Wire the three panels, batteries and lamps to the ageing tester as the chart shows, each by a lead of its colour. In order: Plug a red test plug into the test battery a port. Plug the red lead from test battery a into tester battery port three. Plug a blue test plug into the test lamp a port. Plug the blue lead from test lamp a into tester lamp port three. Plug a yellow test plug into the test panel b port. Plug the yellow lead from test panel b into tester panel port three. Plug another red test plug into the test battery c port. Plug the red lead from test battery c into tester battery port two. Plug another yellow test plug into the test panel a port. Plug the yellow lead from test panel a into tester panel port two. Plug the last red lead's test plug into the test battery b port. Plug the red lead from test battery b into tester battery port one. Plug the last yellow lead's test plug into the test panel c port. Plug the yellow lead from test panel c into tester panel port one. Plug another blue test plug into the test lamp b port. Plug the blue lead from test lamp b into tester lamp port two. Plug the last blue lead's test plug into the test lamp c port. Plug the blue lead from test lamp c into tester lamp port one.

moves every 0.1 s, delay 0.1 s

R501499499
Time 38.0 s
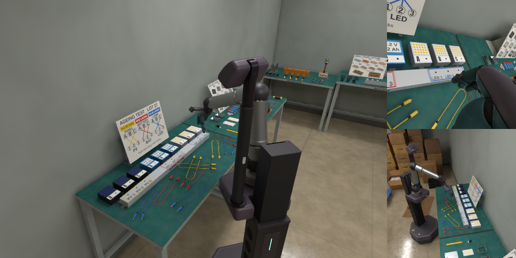C528 R510686612500600500476500597096t515488623i521606624m504606625r487607622l472604602e572596524

Rm500498500
Ri498500500m500481499r500489501l500498501
Ri496500500m500456485r500458494l502476507
Ri495500500m502445462r502436467l506446496
Rm502458456r503449447l507439468
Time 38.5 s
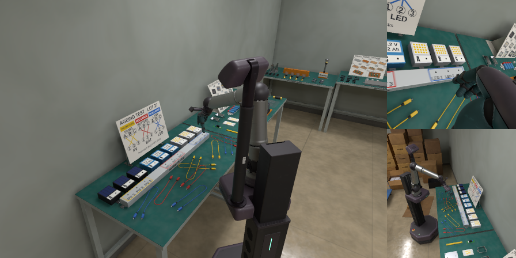C528 R510685612500600500476500597092t515488623i519606624m504585623r487591622l472598605e572596525

Ri498500500m502482468r502476456l505461455
Rl501489465
Rm500499494l500501483
Rm500500496r500500498
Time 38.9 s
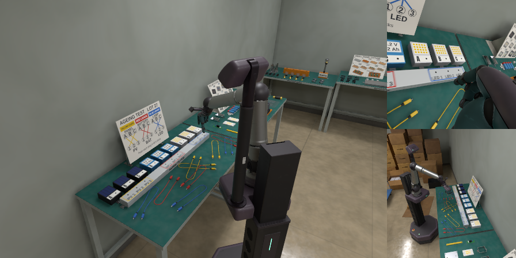C528 R510685612500600500476500597072t515488623i516605624m506544579r490539571l478538566e572596525

Rr500501496 B501498503
Rl501500499 B505493511
Rr500500498 B510486523
Rr500500499 B515480535
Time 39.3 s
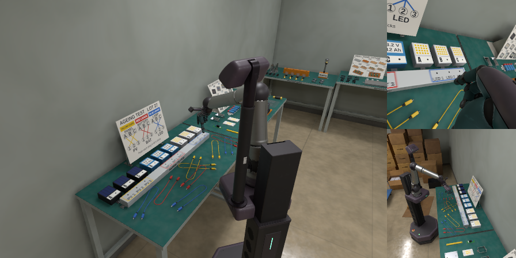C528 R509685611500600500474500596072t515488623i516605624m506544575r490540567l479539560e572596525

B519474546
B524468556
B528464564
B531460570
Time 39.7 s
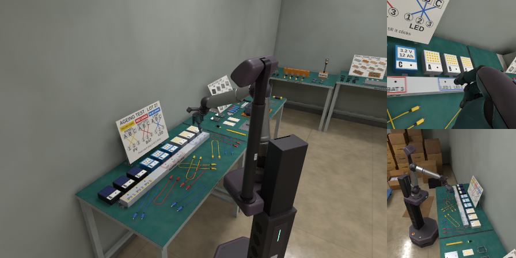C528 R502685611500600500460500592072t515488623i516605624m506544575r490540566l479539560e576596534

B533458575
B535456579
B536456580
B535456580
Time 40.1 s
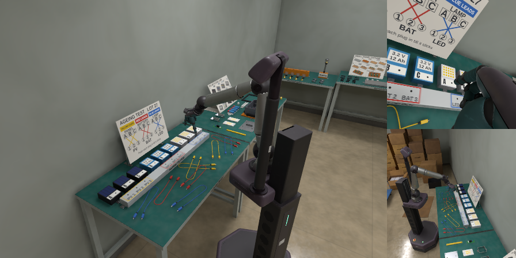C528 R490685609500600500441500580072t515488623i516605624m506544575r490540566l479539560e580596550

B534457578
B532459574
B529462567
B526466560
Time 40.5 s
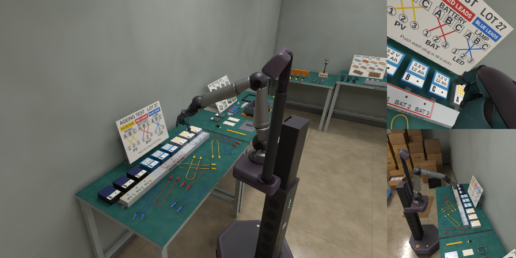C528 R480685605500600500424500565072t515488623i516605624m506544575r490540566l479539560e581596567

B522471551
B517477541
B512483530
B508489519
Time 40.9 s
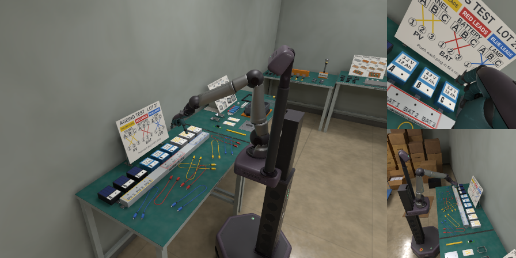C528 R474686601500600500416500554072t515488623i516605624m506544575r490540566l479539560e579596579

hold
hold
hold
hold
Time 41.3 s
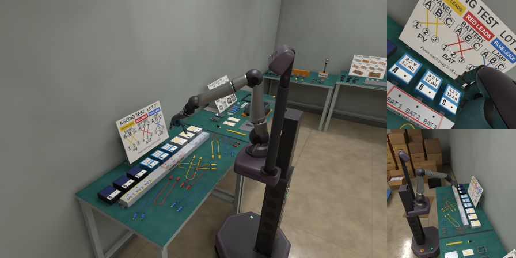C528 R473685600500600500414500552072t515488623i516605624m506544575r490540566l479539560e578596581

hold
hold
hold
R503499498498500501500t500506502i500494502
R505499494496501503500t500512501i500489501
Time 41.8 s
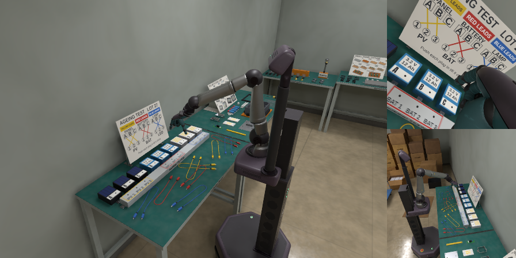C528 R473686600500600500414500552072t515488623i516605624m506544575r490540566l479539560e578596581

R508499488493501505500i500488501
R511500481491502507500t500511500i500489500
R514501474489502508500t500511500i500488500
R516506469488502509500t500512500i500488500
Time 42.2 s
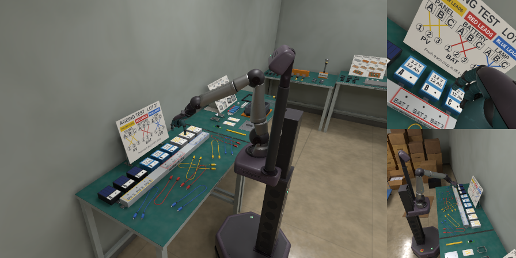C528 R475686597496600494415500553052t515500624i516592625m506544575r490540566l479539560e581595580

R516516467487502509500t500512500i500489500
R516526467487503509500t500511500i500488500
R514533471489502508500t500510500i500488500
R512535475491502507500t500509500i500489500
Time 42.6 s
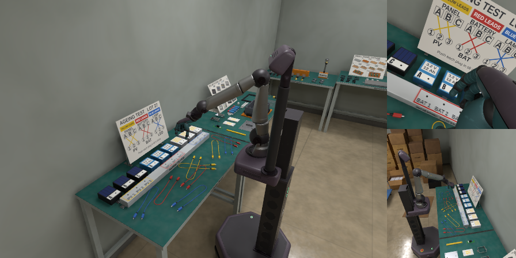C528 R479690586487597480416500555031t515515625i516577626m506544575r490540566l479539560e587595578

R511535479492502506500t500509500i500495500
R509532482493501505500t500501499i500497499
R508525485494501504500t501511497i501486496m500500498r500500498l500500498
R507518488496500503500t500502499i500497499m500500499r500500499l500500499
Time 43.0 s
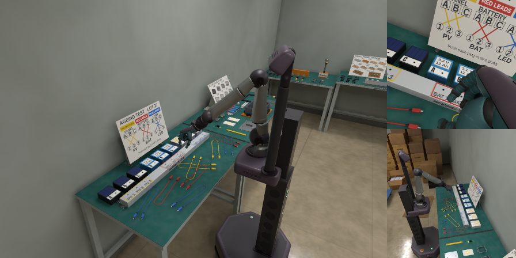C528 R483701578479593471418500557016t515524624i516568625m506544575r490540566l479539560e583595577

R506515491496500502500t501513497i501489497m500500498r500500498l500500498
R505512492497501502500t499499502i499506502m500500501r500500501l500500501e488503471
R505512493497501502500t500503500i500497500m500499500r500501500l501500500
R504511493498501502500t499494502i499507502m500500502r500500501l500500501
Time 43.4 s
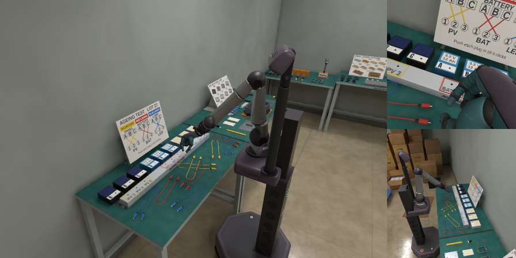C528 R485707575477591466418501557003t516533622i516558623m506544573r490540565l479539558e579596570

R504511494498501503500t500497501m500500501
R504511494
R505514493498500503500
R507527486495501504500
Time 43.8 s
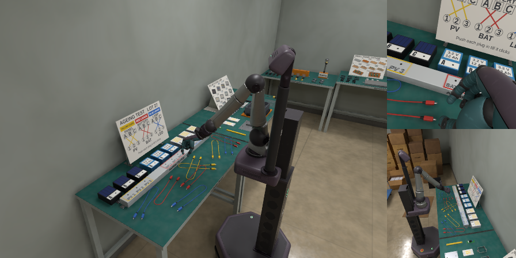C528 R486711572475590464418500558011t515528624i516564625m506544574r490540566l478539559e576597561

R511542478491502507500
R511554476490502508500
R511558480491502509500
R509557488493502507500e431560456
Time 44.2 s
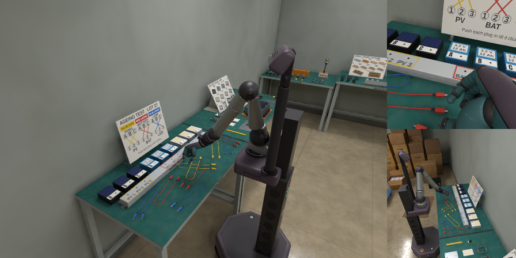C528 R488720567471586458419501559011t515528625i516565625m506544575r490540566l478539559e563604548

R507554494e439560466
R504543498e455550477
R502530499e470536487
R502517500e484520493
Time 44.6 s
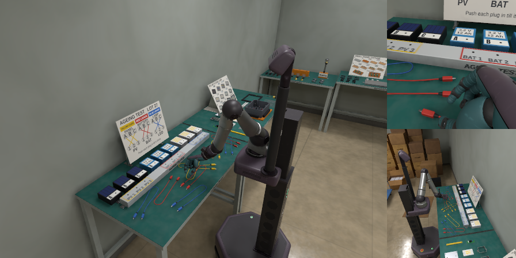C528 R490740562464580453420500560011t515528625i516565625m506544575r490540566l478539559e544623534

Re493510497
hold
hold
hold
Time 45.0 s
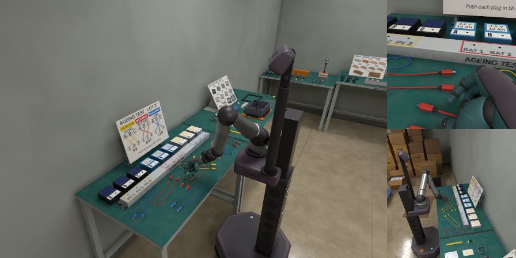C528 R490745562464580452420500560011t515528625i516565625m506544575r490540566l478539559e540628532

hold
hold
R501498500
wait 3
R497505498499499500500
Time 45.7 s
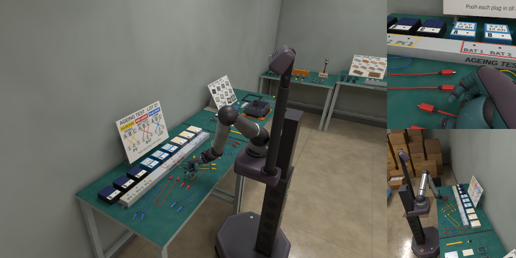C528 R490744562464580452420500560011t515528625i516565625m506544575r490540566l478539559e540627532

R492511496
R488516495
R487517494
R490517495500499501500e489520492
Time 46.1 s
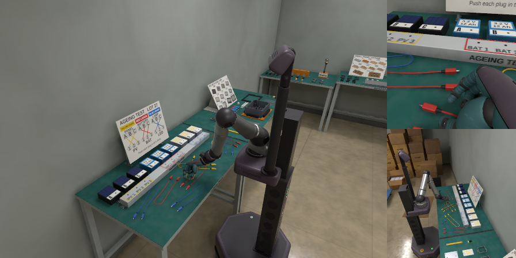C528 R487748560464580451420501560011t515528625i516565625m506544575r490540566l478539559e538630532

R494517495e490520491
R495513494e494516491
R494508492e499509492
R493503490e503503493
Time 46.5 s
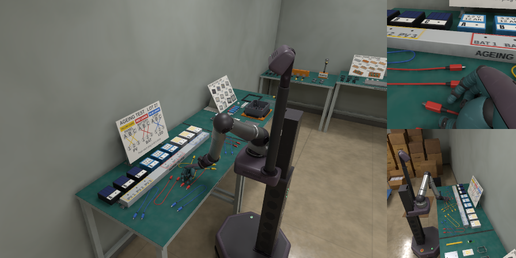C528 R485753559464580451419500559011t515528625i516565625m506544575r490540566l478539559e534636530

R493501489t499500500e505500493
R493502490
R495504492t499506500i500497500
R497505496t499505500
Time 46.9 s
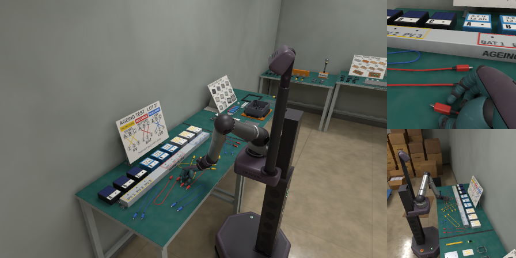C528 R482754555464579451419500559010t516529624i516565625m506544575r490540566l478539559e535637528

R499506498i500496500
Rt498505500
Ri500496500
R501506498500500499500t497506499i500496500
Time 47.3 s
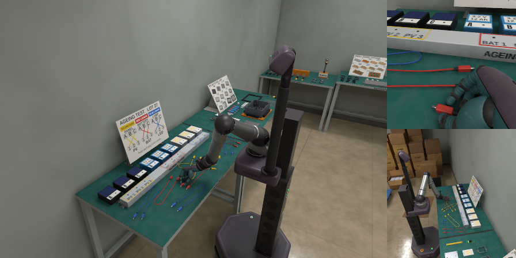C528 R482754555464579451419500559006t518532625i516562625m506544574r490540566l478539559e535637527

Rt497508499i500496500
Ri500495500
Rt497502499i499499500
R502503497t498508497i501493498m500500499r500500499l501500499
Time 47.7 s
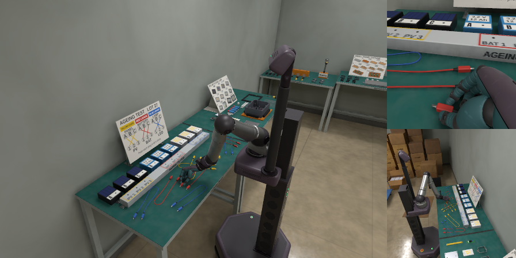C528 R482754555463579451420499559001t518535625i516560626m506544574r490540566l478539559e535637527

R502498497t499513495i502488495m500500497r500500497l501500497
R502492498t500516494i503484494
R501485499m500500497r500500497
R501477501t500510497i501489497m500500497r500500497l500500498
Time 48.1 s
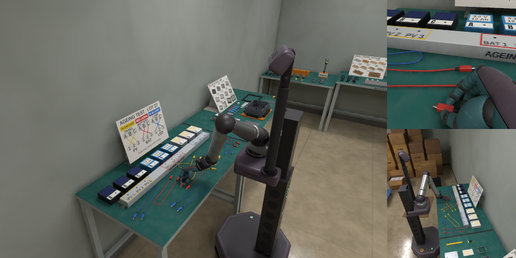C528 R482753554464580451419500559000t517537624i517559625m506544572r490540563l479540557e536636528

R502475501t500506498i500493498m500500497l500500498e516476505
R502481501m500500497r500500497l500501498
Rm500500497r500501497l500501498
Rm500500497l500501498
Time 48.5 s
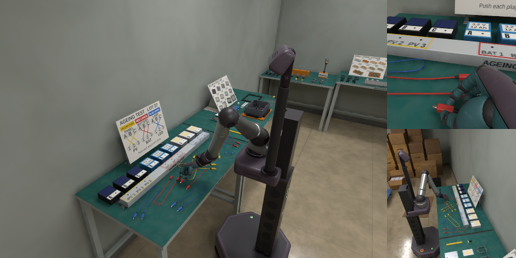C528 R482746554464580451419500559000t516536624i516559626m506544568r490540560l479540554e541629530

hold
Rm500501498r500501499
hold
R501499500
R501498500t501507498r500501499
R500490501501500500500
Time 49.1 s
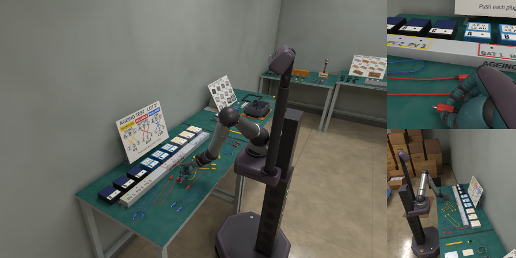C528 R482745554464580451419500559001t516536624i516559626m506545565r490541558l478541553e541628530

R497480503503501498500
R489463510508503493500
R479450518514505488500
R466442529519506483500t501508498
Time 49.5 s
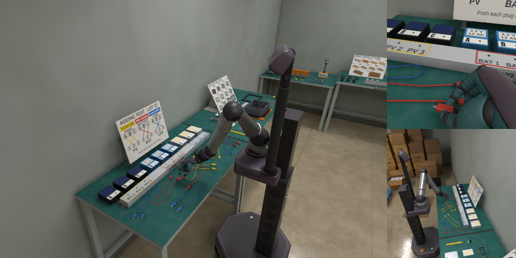C528 R480739556467583456420500560001t517536624i516559626m506545565r490542557l478541553e546622532

R456443540523507479500t501510497i501491497m500500499r499501499l500501499
R447455550525508477500t501511496i501489496m500500498
R443470554525509476500t501513496i502488496
R442484556524509475500t501514495i502486495l500500499
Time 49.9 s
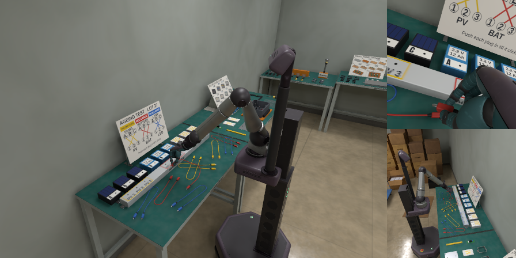C528 R465723569484597481425500566000t517537624i516559625m506545564r490543557l478542552e555609545

R442493555524509475500t501516494i503485494
R444498554523508474500
R446501552522508474500t501514495i502487495
R454507544520508475500t501515495i502485494
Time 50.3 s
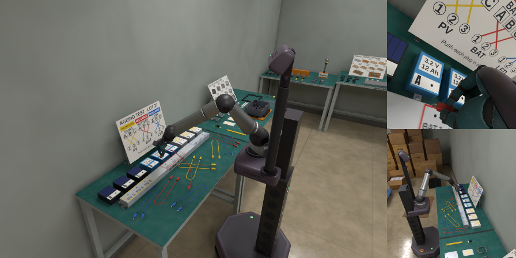C528 R448720585507600507431500573000t518537624i516559625m506545563r490543556l478542551e538619550

R463515535517507478500t500510497i501489496m500500499r500501499
R477527521512505484500t500512496i502488496
R488534512508503491500t500514495i502487495
R496532505t500509497i501491497
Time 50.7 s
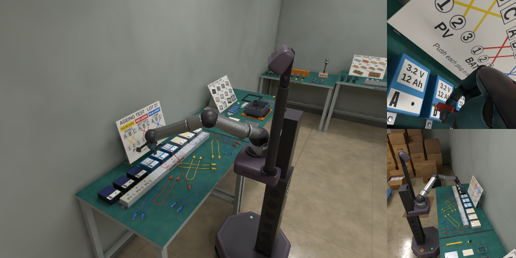C528 R434726598535590526438501578000t518537624i516559625m506545562r490543556l478542551e519643554

R500524502t500507498i501494498m500500501
R500514501r500499501l501500501
R501506500
Rt500507498i501493498m500500501
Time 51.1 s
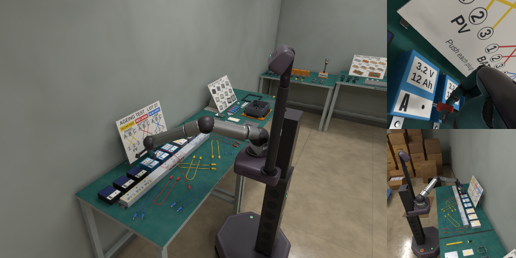C528 R433734599536589529439500579001t518537624i516559625m506545563r490543556l478542551e515651554

hold
hold
hold
R502506497502500496500
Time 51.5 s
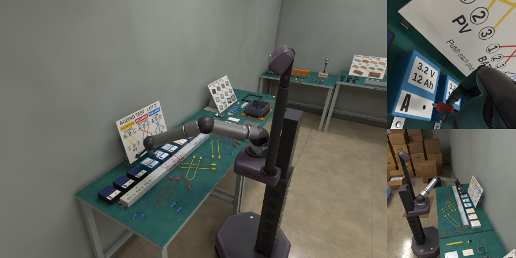C528 R433734599536589529439500579001t518537624i516559625m507545564r490543557l478542552e515652554

R503513495505500493500
R503515497505500493500
R503512500
R504507504501500498500t500506498m500499501r500500501l500499501
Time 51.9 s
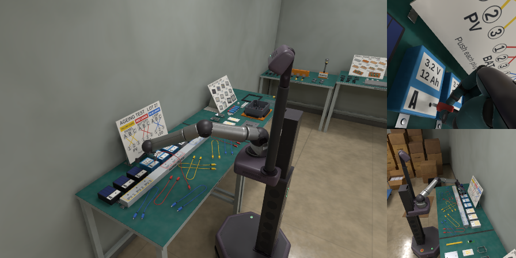C528 R433737598541585532438500579001t518537624i516559625m507545564r490543557l478542552e513657553

R504506505
R502503503498500502500
R499501499496500504500m500500501
R498499497494500506500
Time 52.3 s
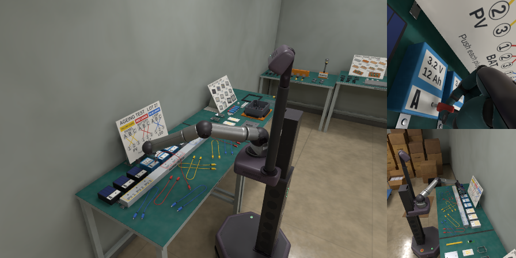C528 R434740599541585532438500579000t517536624i516559625m507544565r490542558l478541553e513658554

R497499496494500507500
R497499496493500507500t501507498i501492498
R497499496494500507500t501509498i501491497m500501499r500500499l501501499
Rt501507498i501492497
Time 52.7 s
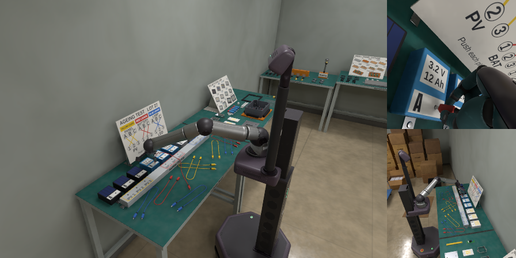C528 R432740597536590526438502579000t516537624i516559625m507544565r490542558l478541553e514655555

R500499498t501506499i501494498
R501499499499500501500l500500501
Rm500499501r500500501
hold
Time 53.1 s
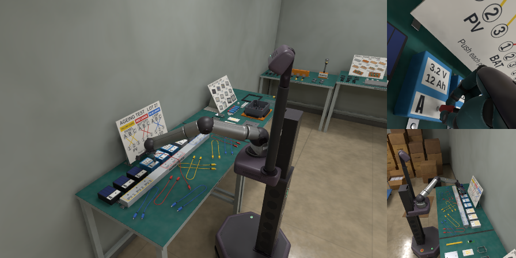C528 R432740597533591523438502579001t516536625i516559625m507545564r490542557l478542552e514653555

hold
R501500501t502510496i501490497
Rt502515494i502486495r500500499
R500501501m500501499l500500499
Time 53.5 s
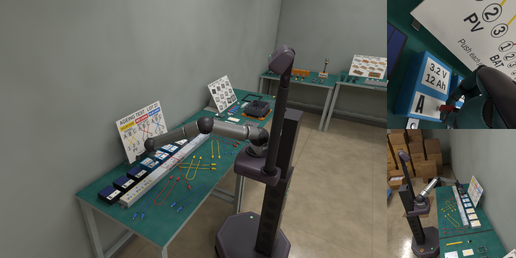C528 R432739597533592523439502579000t517536625i516559625m507544565r490542558l478541553e514653555

Rt502514495i502485495m500501498r500501498
R502502500t502515495i503484494
R503505500t503518493i504481492l501500499
R503508499t503521491i504478490
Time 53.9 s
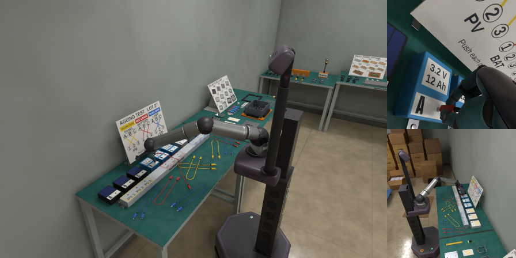C528 R432740597533592523439502579000t517537624i516559625m507545563r490543556l478541552e514653555

R504510499t503525490i504475489
R504511499t501528487i502473487
R505512499t503531485i503470485
R505513499
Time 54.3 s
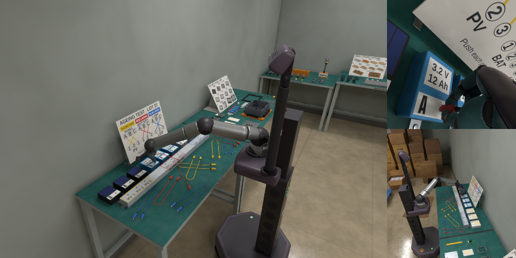C528 R432741597532592524438501579000t514538624i516558625m507545563r490543556l478541551e514654555

R505513499
R505511499i506470485
hold
hold
R503503500
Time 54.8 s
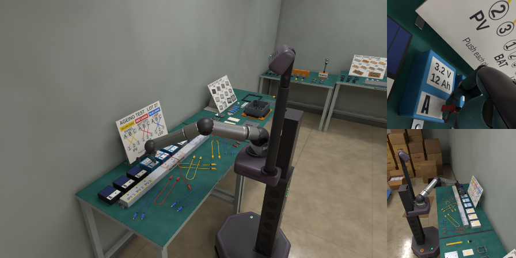C528 R432742596532592524438501579000t514539624i516559625m507545563r490543556l478541551e514654554

R500497500
R500496500
R500495500t505530486
R501496500t504521491i504478490m500500502r500499501l500500501
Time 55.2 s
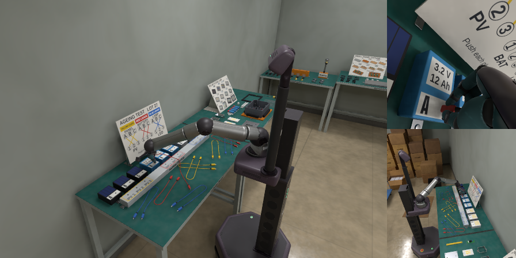C528 R431742597533591523439502579000t514538624i516558625m507545563r490543556l478541551e514655555

R501497500t502504498i501494498m500497504r500499503l500499503
Rt501492500i499506500m499499509r500498508l501498507
Rt500490500i498508500m499500509r500498508l500499504
Rt500490500i498508500m500501507r500499505
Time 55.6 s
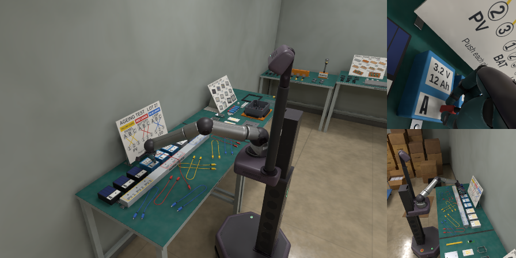C528 R431742597533592523439502579003t515534624i516561625m506543570r490541562l479540556e514654555

R501498500t500495500i499504500m500500502r500499503l500500502
R498496498i499500500m500500501r500500502l500500502
R494492496i500499500r500500502
R488484492l500500501
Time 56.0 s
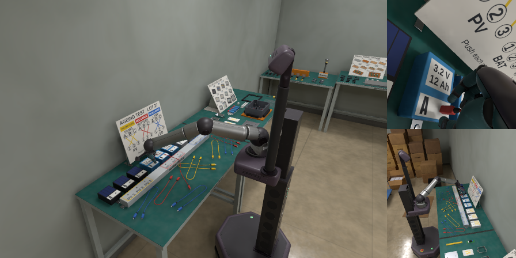C528 R431741596533592523438502579013t515527624i515566625m506544574r490540566l478540558e514654555

R484476489
R485463488
R489453490499499501500
R499449492497495504500l501499501
